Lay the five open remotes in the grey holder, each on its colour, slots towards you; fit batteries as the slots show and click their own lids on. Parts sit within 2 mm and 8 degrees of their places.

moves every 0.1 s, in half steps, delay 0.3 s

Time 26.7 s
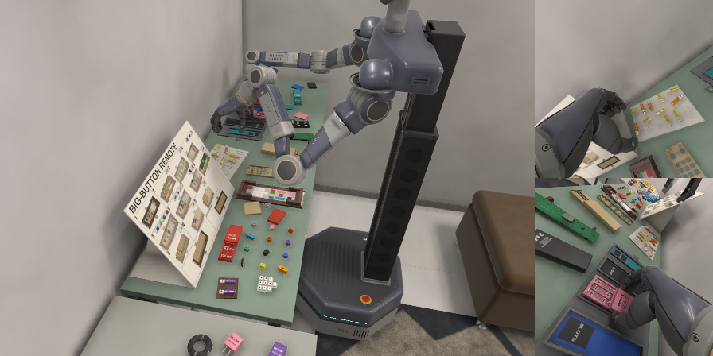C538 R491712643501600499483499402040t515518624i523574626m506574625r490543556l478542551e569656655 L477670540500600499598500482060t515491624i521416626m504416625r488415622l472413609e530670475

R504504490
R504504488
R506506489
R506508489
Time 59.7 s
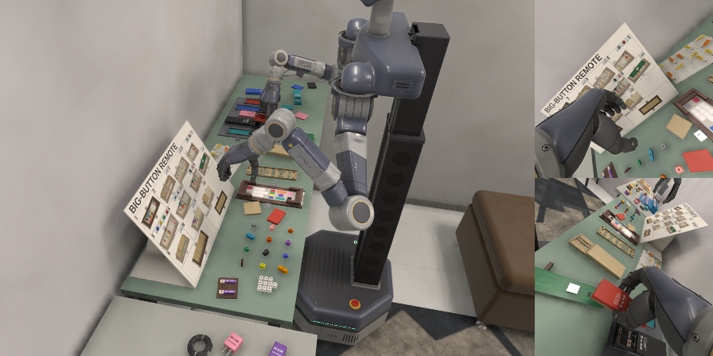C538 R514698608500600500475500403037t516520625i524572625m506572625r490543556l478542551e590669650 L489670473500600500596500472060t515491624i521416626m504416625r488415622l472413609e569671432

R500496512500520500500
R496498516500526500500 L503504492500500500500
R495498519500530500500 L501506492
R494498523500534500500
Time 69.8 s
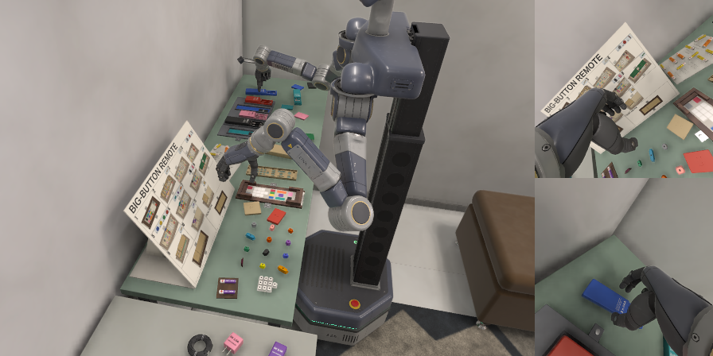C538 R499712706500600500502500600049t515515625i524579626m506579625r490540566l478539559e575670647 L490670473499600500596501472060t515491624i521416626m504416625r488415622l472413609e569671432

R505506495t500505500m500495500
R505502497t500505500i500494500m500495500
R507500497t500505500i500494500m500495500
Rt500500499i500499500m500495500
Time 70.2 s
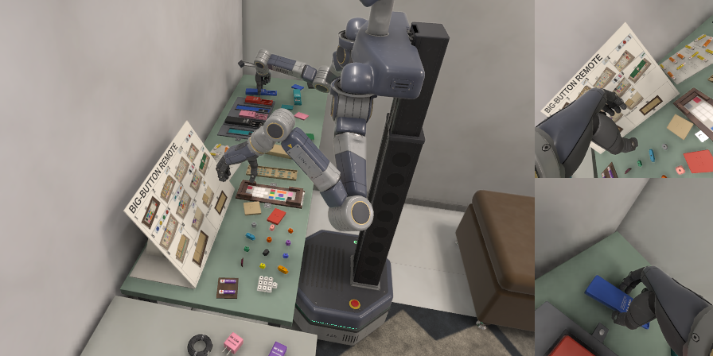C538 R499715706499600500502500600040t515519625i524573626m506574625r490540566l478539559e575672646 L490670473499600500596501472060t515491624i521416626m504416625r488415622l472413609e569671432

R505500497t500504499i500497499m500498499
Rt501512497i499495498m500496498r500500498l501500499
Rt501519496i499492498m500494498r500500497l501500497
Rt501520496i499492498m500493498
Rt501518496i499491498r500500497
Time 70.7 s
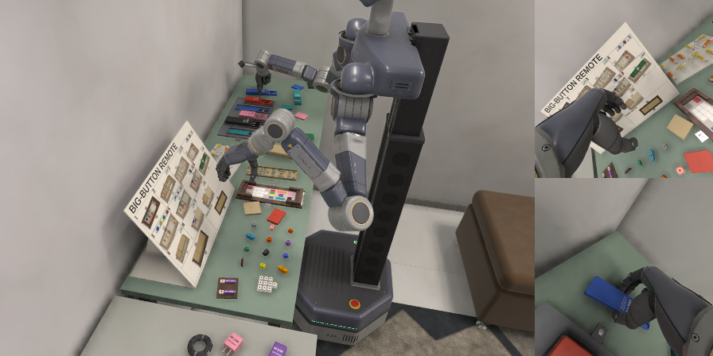C538 R499716706499600500502500600036t515520624i524571625m506571625r490540566l478539559e575672646 L490670473499600500596501472060t515491624i521416626m504416625r488415622l472413609e569671432

R505494495r500500497l501501498
R505480497l501501498
R505466495r500500497l500500498
R504450486r500500497l500500498e473470518
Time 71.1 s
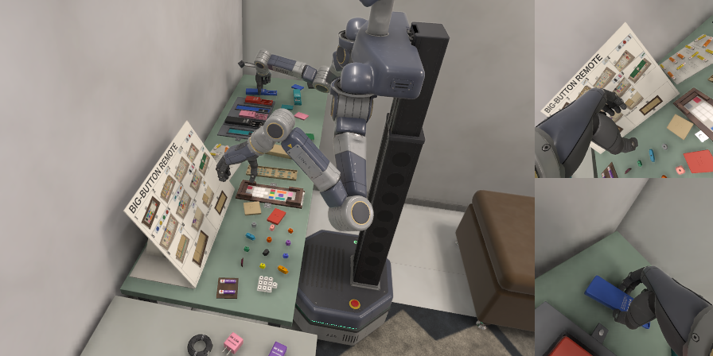C538 R499715706499600500502500600035t515521624i524571625m506571625r490540562l479540556e575672646 L490670473499600500596501472060t515491624i521416626m504416625r488415622l472413609e569671432

R502440472e475472518
R498460437500502500500r500501497l500501498e475490502
R495488404500504498500e472508486
R487500391500506498500e465510480
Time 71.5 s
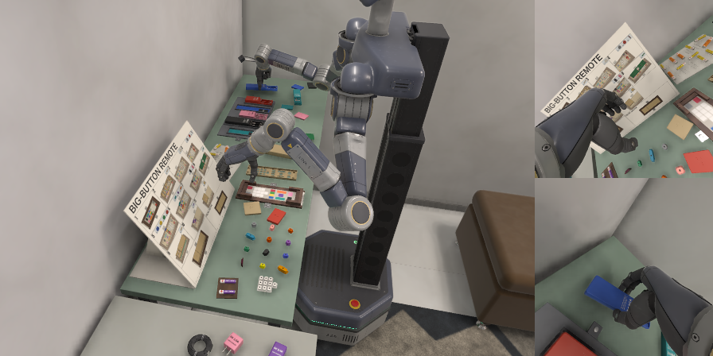C538 R499704702499600500502500600035t515521624i524571625m506571625r490540559l479540553e576669648 L490670473499600500596501472060t515491624i521416626m504416625r488415622l472413609e569671432

R480502392500506500500t502517496m499492497r499501499l500501499e457506479
R474502393500508500500e449502478
R476504395498512498500e443498479
R480512410498514498500r500502499e445496479
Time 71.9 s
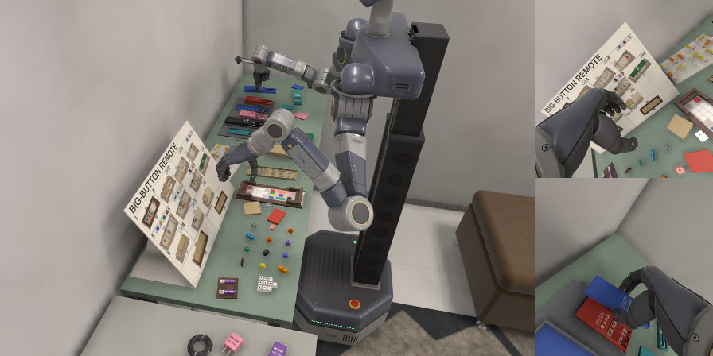C538 R495703679499600500507500600035t515521624i524571625m506571625r490541557l478541552e573674643 L490670473499600500596501472060t515491624i521416626m504416625r488415622l472413609e568671432

R486522431500514500500
R494530463500510500500
R500532488
R504520499
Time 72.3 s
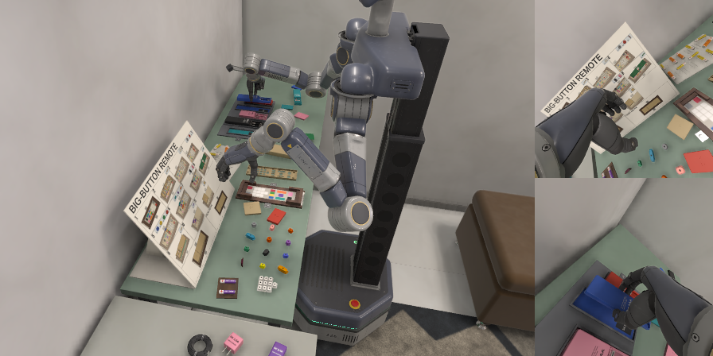C538 R491706663499600500516500599035t515521624i523571625m506571625r490543556l478542551e565676637 L489670473499600500596501472060t515491624i521416626m504416625r488415622l472413609e568671432

hold
R505500497
hold
hold
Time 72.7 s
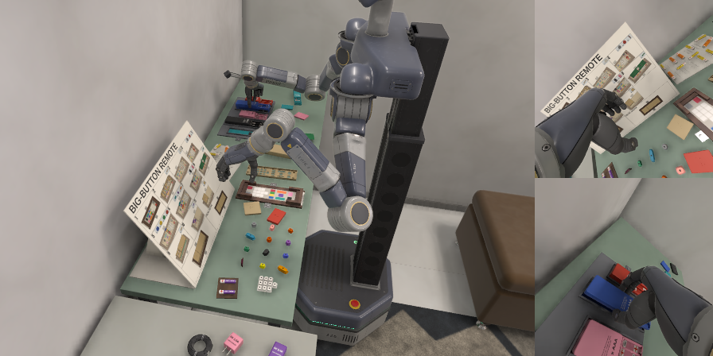C538 R490711662500600500518500598035t515521624i523571625m506571625r490543556l478542551e565677636 L490670473499600500596501472060t515491624i521416626m504416625r488415622l472413609e568671432

R503502496500500498500
R503506494
R503508494500498498500
R503508496
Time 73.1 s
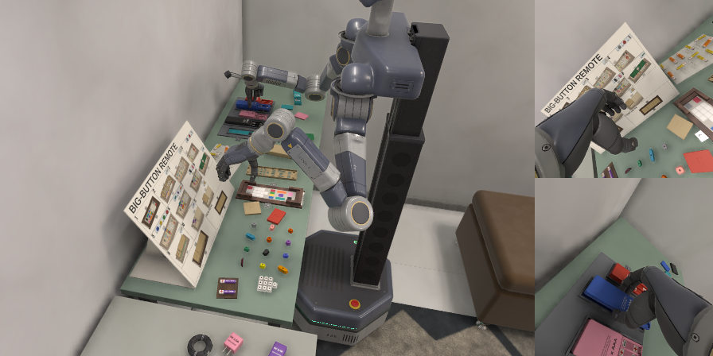C538 R490711662500600500518500598035t515521624i523571625m506571625r490543556l478542551e564677636 L490670473499600500596501472060t515491624i521416626m504416625r488415622l472413609e568671432

R502508498
R505510497
R505510497
R502508498
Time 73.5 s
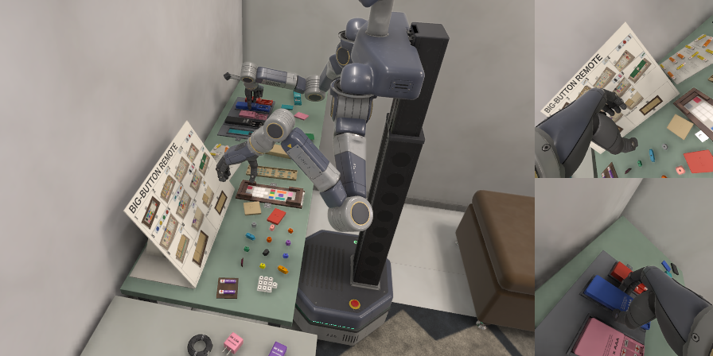C538 R490713662501600500517500598035t515521624i523571625m506571625r490543556l478542551e565677635 L490670473499600500596501472060t515491624i521416626m504416625r488415622l472413609e568671432

R503504496
hold
hold
Rt500513498i500493499m500495499
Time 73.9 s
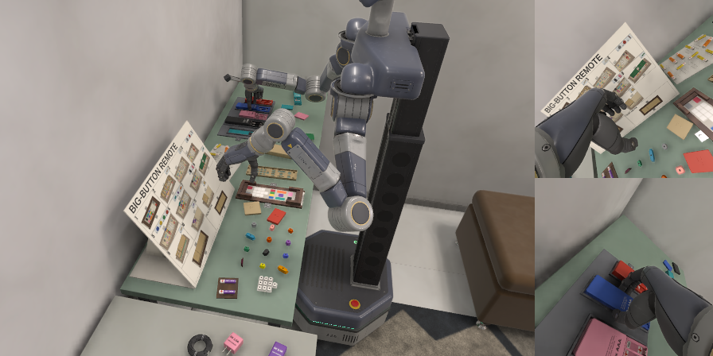C538 R490714662501600500517500598035t515521624i523571625m506571625r490543556l478542551e565678635 L490670473499600500596501472060t515491624i521416626m504416625r488415622l472413609e568671432

Rt500504500i500498500m500498500
Rt500499500i500501500m500501500
Rt500498500i500502500m500502500
Rt500497500i500504500m500504500
Rt500496500i500504500m500505500
Ri500506500m500507501r500498504l501498502
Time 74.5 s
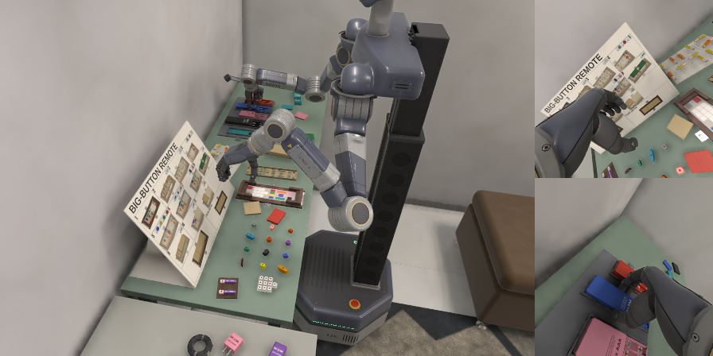C538 R490714662501600500517500598038t515519624i524572625m506572625r490543556l478542551e565678635 L490670473499600500596501472060t515491624i521416626m504416625r488415622l472413609e568671432

Ri500504500m501507501r500499503l500499503
Rr500498507l501498506
Rm501501500r500500504
Rr500500504l500500503
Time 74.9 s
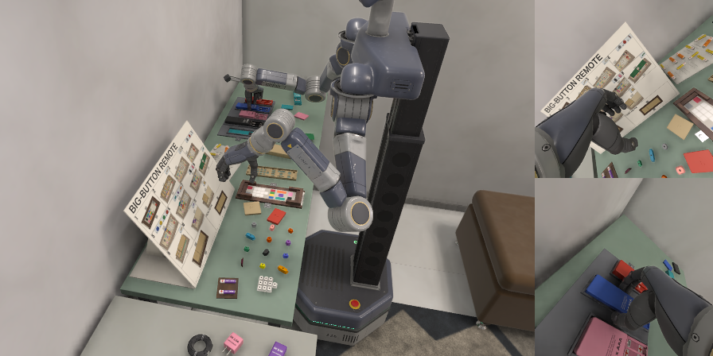C538 R490714661501600500517500598047t515516624i524578625m506578625r490542559l479540553e565678635 L490670473499600500596501472060t515491624i521416626m504416625r488415622l472413609e568671432

Rr500500502l500500502
R504498499r500500502l500500502
R504496499m500502501
R502490498r500500502
R503476496r500499501
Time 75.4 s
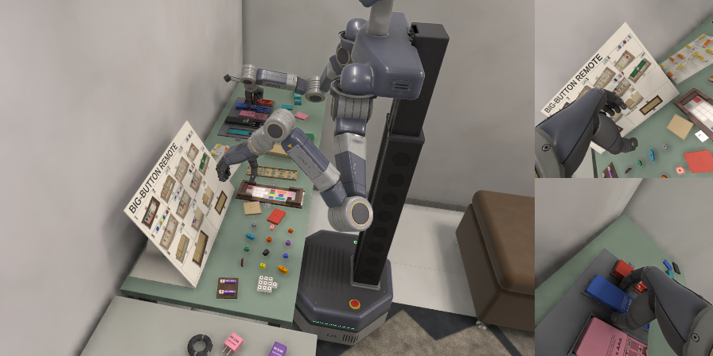C538 R490714661501600500517500598048t515515624i524578625m507578625r490541564l478539558e565678635 L490670473499600500596501472060t515491624i521416626m504416625r488415622l472413609e568671432

R505460497502498500500m499500500r500499501
R514446504502490500500e494476525
R524436514500478500500t500501500m500499499
R529428519500470500500t500506500i500497500m500497499
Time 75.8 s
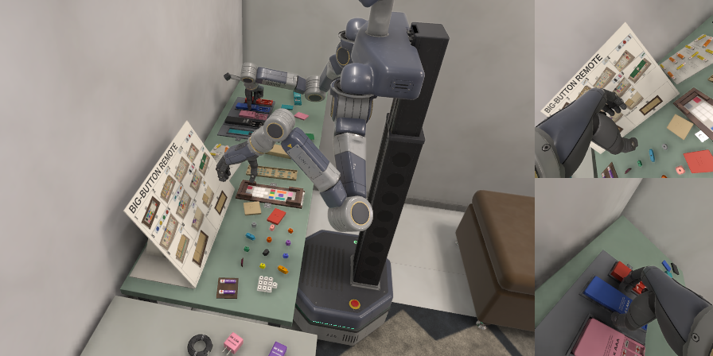C538 R490711662501600500517500598049t515515624i524578625m507580626r490541566l478539559e564677636 L490670473499600500596501472060t515491624i521416626m504416625r488415622l472413609e568671432

R531426521500466500500t500502500i500498500
R531428521500464500500t500506499i500497499m500497499
R531428521500462500500t500498500i500500499m500499501e527470537
R531428521500462498500i500501500m500500501
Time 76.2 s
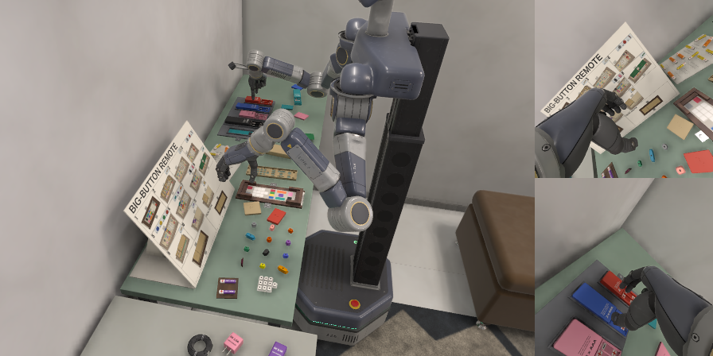C538 R495696665500600500500500600045t515518625i524577625m506578625r490540566l479539559e571674642 L490670473499600500596501472060t515491624i521416626m504416625r488415622l472413609e568671432

R531426521500464498500i500501501
R531426523500464500500
R533426525500464502500
R534426528500464500500e525462532
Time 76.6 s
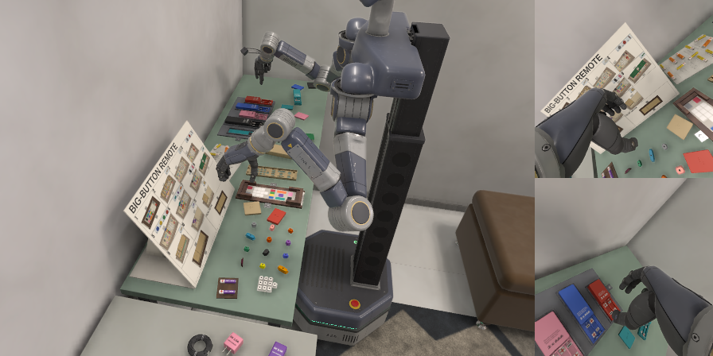C538 R503678672501600500468500595045t515517624i524577625m506577626r490540566l479539559e578669649 L490670473499600500596501472060t515491624i521416626m504416625r488415622l472413609e569671432

R536430530500464500500
R541438533500464500500
R545452535498462500500
R551480536498462500500
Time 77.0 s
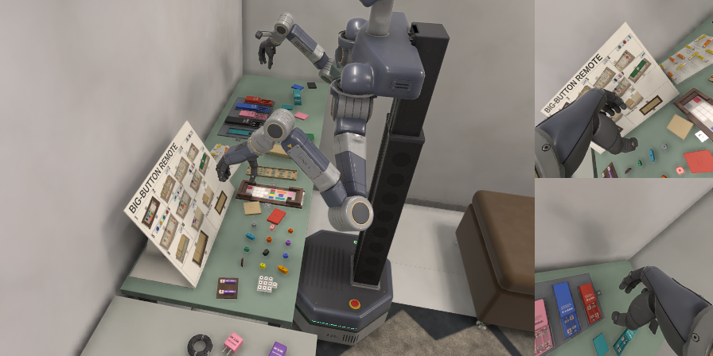C538 R509663678501600501446500584045t515517625i524577626m506577626r490540566l479539559e585661655 L490670473499600500596501472060t515491624i521416626m504416625r488415622l472413609e568671432

R557510535500464502500
R562544532500464502500
R560568528500464500500e544540466
R557582521500464500500e536540463
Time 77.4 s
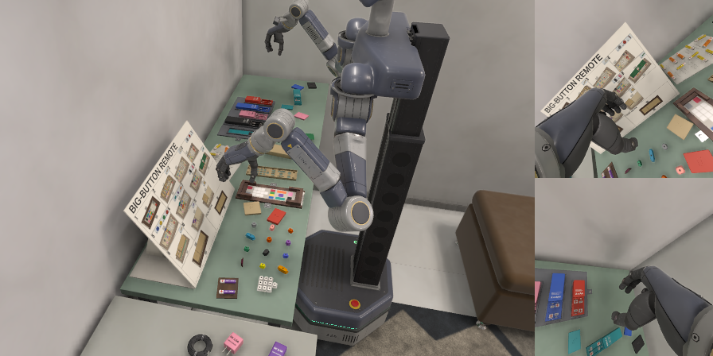C538 R521657687500600500422500563045t515517625i524577626m506577626r490540566l479539559e596661656 L490670473499600500596501472060t515491624i521416626m504416625r488415622l472413609e568671432

R554588517500464500500e524538463
R549594512500464500500e515534466
R547596509500464500500e497532469
R545596509500464500500e480530473
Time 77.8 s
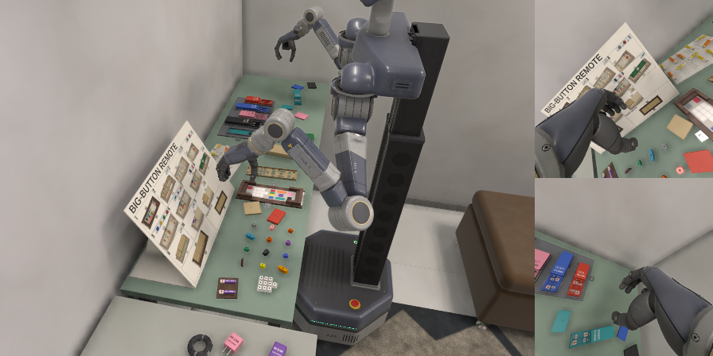C538 R532671693500600500409500542045t515517625i524577626m506577626r490540566l479539559e607671645 L490670473499600500596501472060t515491624i521416626m504416625r488415622l472413609e568671432

R542596506500464500500e471524481
R536590504502468498500e477512494
R528578500502472498500
R522556501500482500500
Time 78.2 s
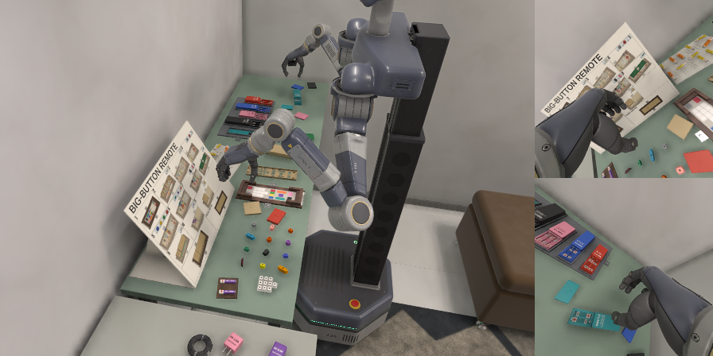C538 R542693695500600499401500516045t515517625i524577626m506577626r490540566l479539559e607680635 L490670473499600500596501472060t515491624i521416626m504416625r488415622l472413609e568671432

R516536500500492500500
R508518499
hold
hold
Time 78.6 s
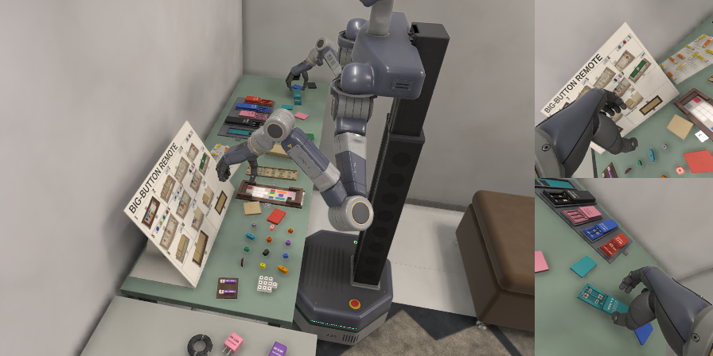C538 R547708697500600499400500499045t515517625i524577626m506577626r490540566l479539559e606682632 L490670473499600500596501472060t515491624i521416626m504416625r488415622l472413609e568671432

hold
hold
R503510496e479494517
R503522496e472500512
R501526494500500502500e476498510
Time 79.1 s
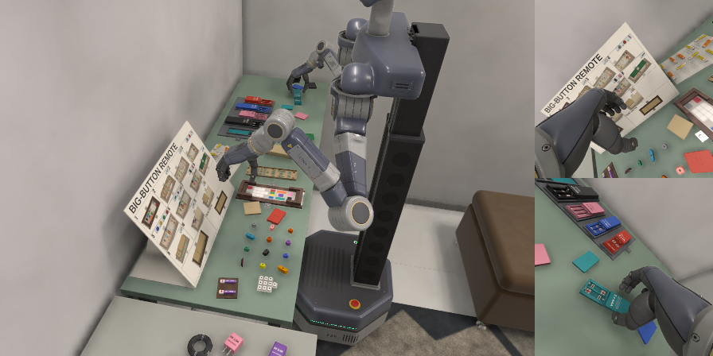C538 R547710697500600500400500499045t515517625i524577626m506577626r490540566l479539559e606683632 L490670473499600500596501472060t515491624i521416626m504416625r488415622l472413609e568671432

R503522496
R503512496
hold
hold
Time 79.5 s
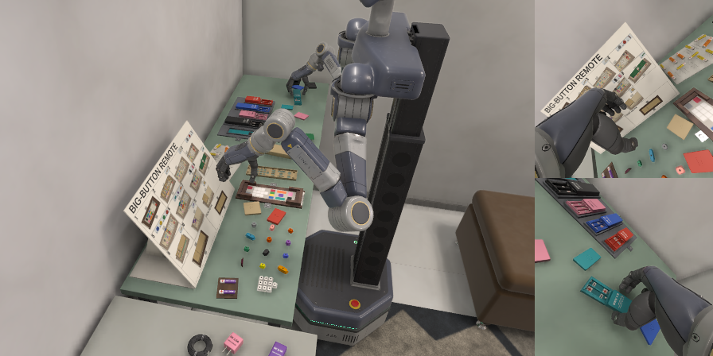C538 R547715697500600500400500499045t515517625i524577626m506577626r490540566l479539559e604685630 L490670473499600500596501472060t515491624i521416626m504416625r488415622l472413609e568671432

Rt500505500i500495500m500495500
Rt500506500i500494500m500494500
Ri500494500
R503502494t500505500i500494500m500494500
Rt500501500i500494500m500494500
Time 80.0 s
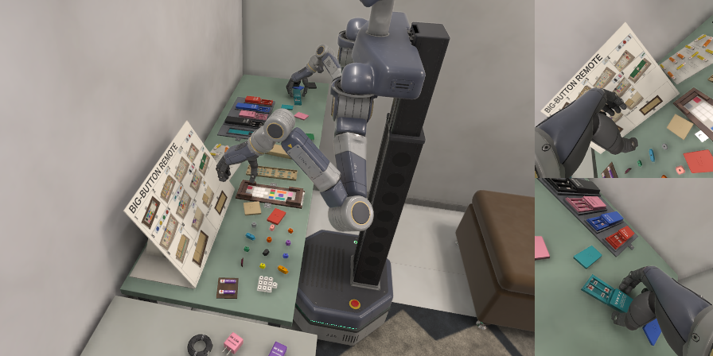C538 R547715697500600500400500499038t515520625i524573626m506573626r490540566l479539559e604685630 L490670473499600500596501472060t515491624i521416626m504416625r488415622l472413609e568671432

R503500496i500498500m500499500
Rt500508498i500497499m500498498r500500499
Rt501516496i499495498m500496497r500500497l500500497
Rt502520495i499492498m500493497l501500497
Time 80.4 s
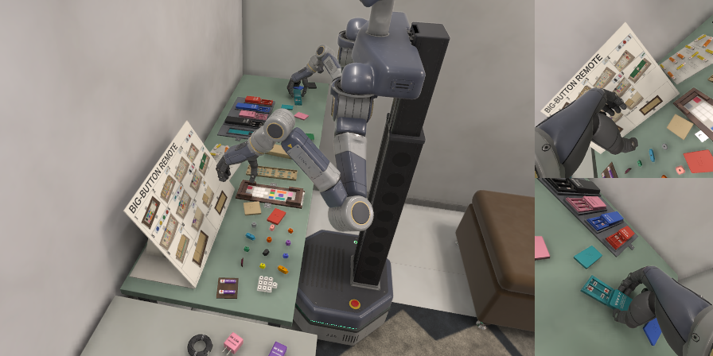C538 R547715697500600500400500499033t515521625i524569626m506569626r490540566l479539559e604685630 L490670473499600500596501472060t515491624i521416626m504416625r488415622l472413609e568671432

R501500496t502517496i499491498m500492498r500500497
R500500498m500491497r500500497l501501498
Rl501500498
Rt501517496r500500497l500500498
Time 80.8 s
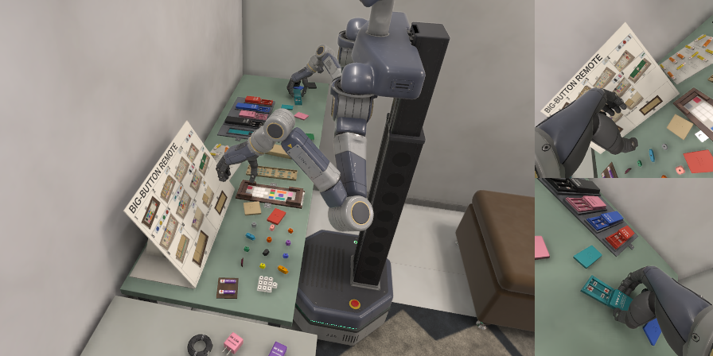C538 R547715697500600500400500499031t515524624i524569626m506570625r490540563l479539557e604685630 L490670473499600500596501472060t515491624i521416626m504416625r488415622l472413609e568671432

Rm499492498r500500497l500500498
hold
Rr500501497l500501498
R503498494
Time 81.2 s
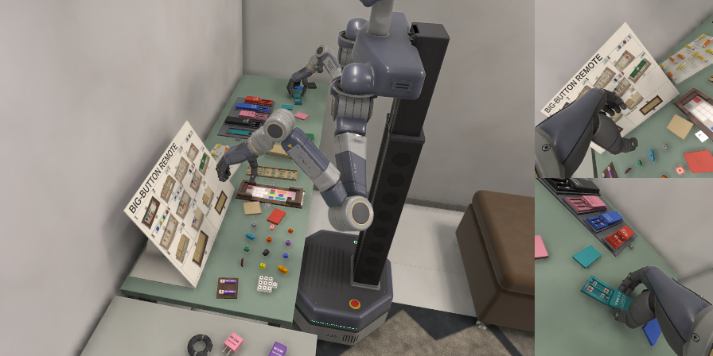C538 R547715697500600500400500499031t515523624i524569626m506569625r490540559l479540554e604685630 L490670473499600500596501472060t515491624i521416626m504416625r488415622l472413609e568671432

R503494494
R503482496t502517496r499501499l500501499
R501466494
R496450487500498500500
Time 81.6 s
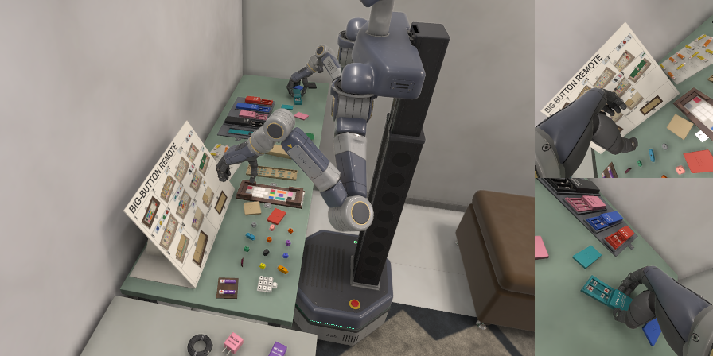C538 R547715697500600500400500499031t515523624i524569626m506569625r490541557l479541552e604685630 L490670473499600500596501472060t515491624i521416626m504416625r488415622l472413609e568671432

R488438476500494500500r500502499
R469448451500480500500
R454468428500468500500
R446480417500464500500
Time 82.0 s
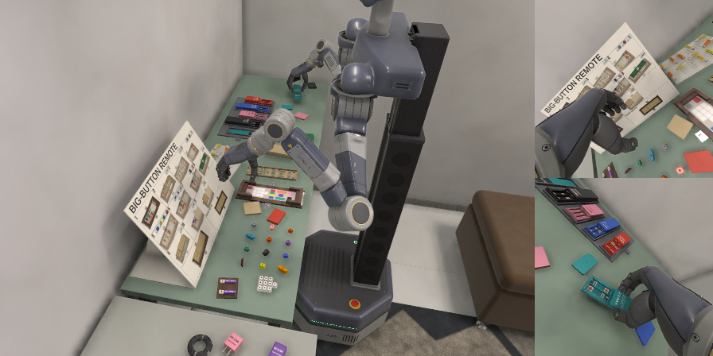C538 R545703694500600500400500495031t515523624i524569626m506569625r490543556l478542551e604683633 L490670473499600500596501472060t515491624i521416626m504416625r488415622l472413609e568671432

R444486414500462500500e475490520
R444492414500462500500e472488522
R446494415500464500500e466488521
R444494414498464502500e462488522
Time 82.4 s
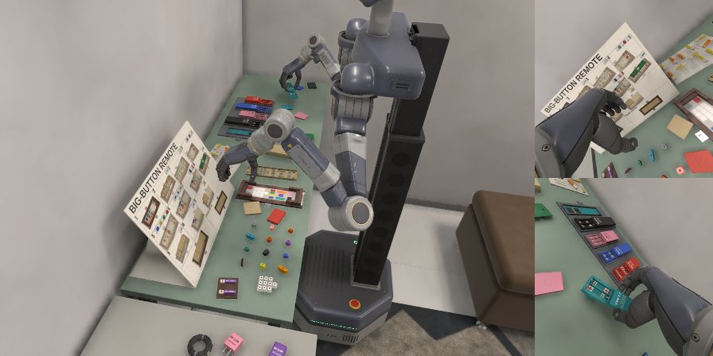C538 R533699679500600501404500471031t516523624i524569626m506569625r490543556l478542551e600684633 L490670473499600500596501472060t515491624i521416626m504416625r488415622l472413609e568671432

R444496414498462502500
R446498415500462500500
R446500415500464500500
R444500416500464500500
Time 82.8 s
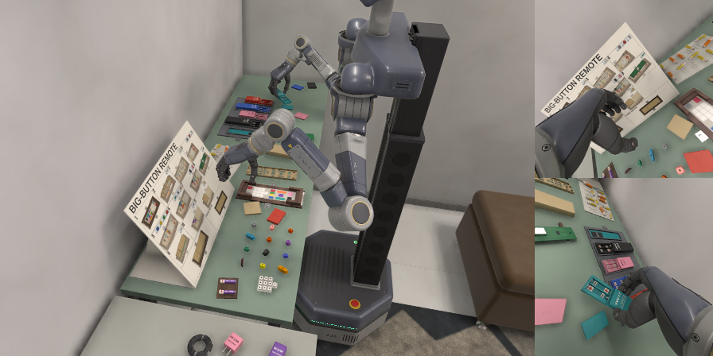C538 R520698661500600500416500445031t516523624i524569626m506569625r490543556l478542551e595684634 L490670473499600500596501472060t515491624i521416626m504416625r488415622l472413609e568671432

R444502416500464500500
R446504415498464502500
R446504415498462502500e437472525
R446506415500462500500e432468524
